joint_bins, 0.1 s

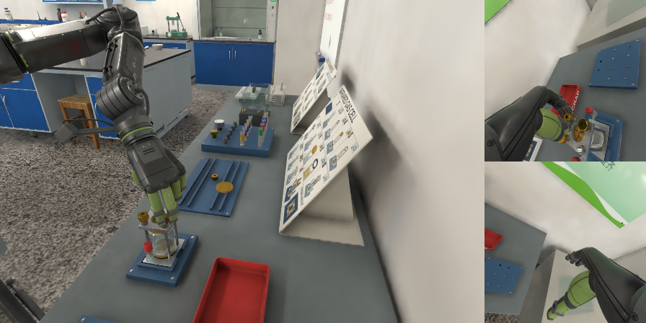R joints 117 37 -76 95 82 -98 56, 502 -148 423, 0 0 -100, 100 0 0, 96, tips 15 -12 123, 21 106 124, 4 106 125, -13 107 122, -28 104 102. L joints 118 64 -131 119 59 -38 43, 483 245 134, 12 5 -99, -88 46 -8, 10, tips 15 -34 124, 24 -59 125, 6 -59 125, -10 -42 56, -22 -42 51. Torso joints 452. Base. Camera 787 -55 467, -38 79 -48, 90 44 1

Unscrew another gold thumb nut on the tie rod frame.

128 128 128 128 128 128 128 255 128 128 128 128 128 128 128 128 128 128 128 128 128 128 128 114 124 145 133 112 98 164 0 128 128 128 128 128 128 128 128 128 128 128 128 128 128 128 127 128 128 128
